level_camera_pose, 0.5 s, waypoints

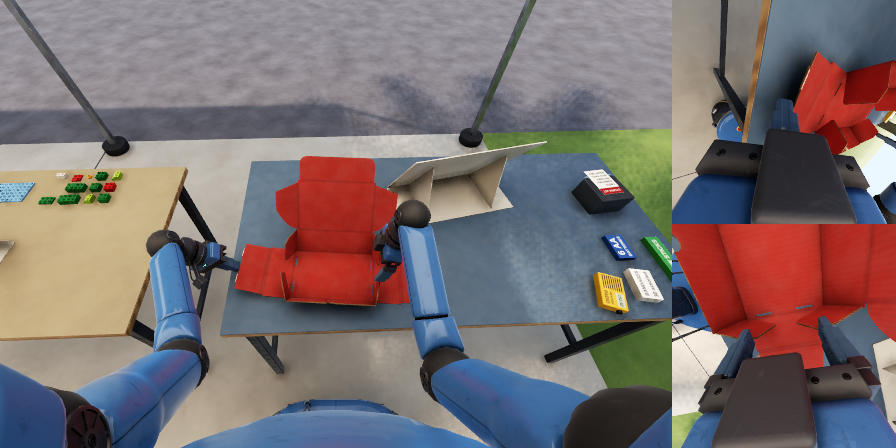R 125 751 415, -20 98 3, 5 -2 100, 93. L -304 814 434, 53 83 18, 83 -55 12, 0. Base. Head 0 54. Camera 1634, 0 81 59, 100 0 0
R531688354480598503505498600093 L424703359553583518583445512000 B500500500 E500500

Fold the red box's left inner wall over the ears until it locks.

R531690354480598501505500600094 L432690359566573516574433499000 E501500
